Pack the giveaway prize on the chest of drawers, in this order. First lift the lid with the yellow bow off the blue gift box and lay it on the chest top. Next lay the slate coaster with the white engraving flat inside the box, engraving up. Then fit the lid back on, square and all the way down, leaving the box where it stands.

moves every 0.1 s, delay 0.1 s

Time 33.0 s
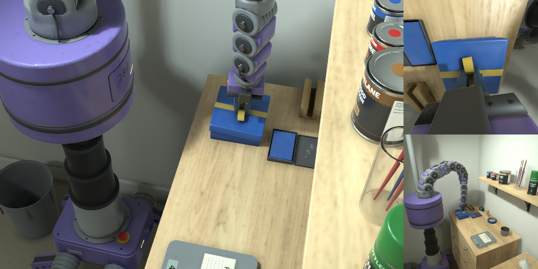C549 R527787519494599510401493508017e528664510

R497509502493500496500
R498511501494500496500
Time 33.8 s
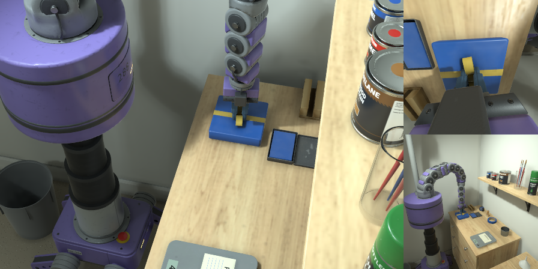C549 R527794519500600500400500508017e527671519

hold
hold
R499499499
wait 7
R499499499500500500513
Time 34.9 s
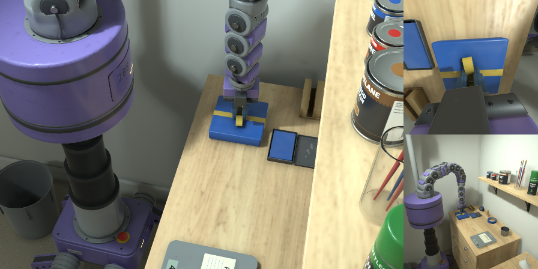C549 R527794519500600500400500508017e527671519

hold
hold
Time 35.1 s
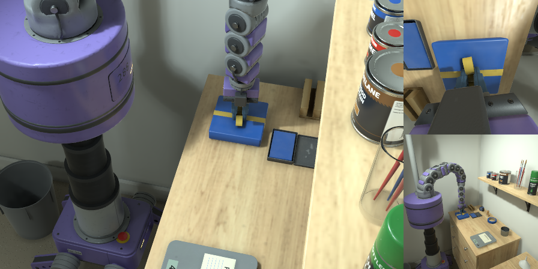C549 R527794519499600499400499508022e527671519

R498498500
R498496500500500500508
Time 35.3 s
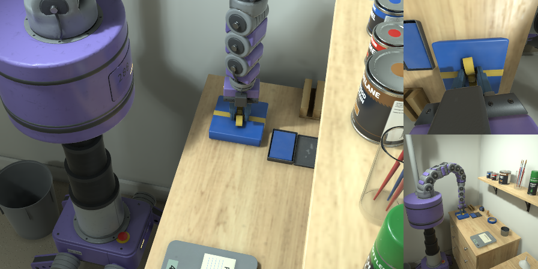C549 R527794519499600499400499508030e527671519

R499487500501500499500
R499476499501500499513
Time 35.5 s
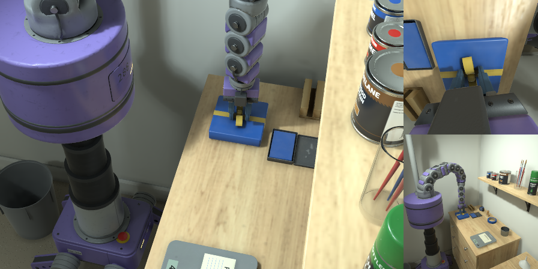C549 R527794519499600499400499508038e527670519

R499464499
R499458499500500500514
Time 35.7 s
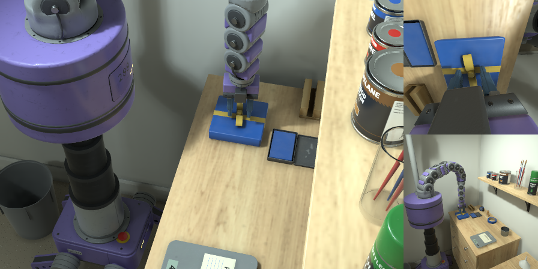C549 R527789520500600500400500508047e526665518

R498460499
R498468498
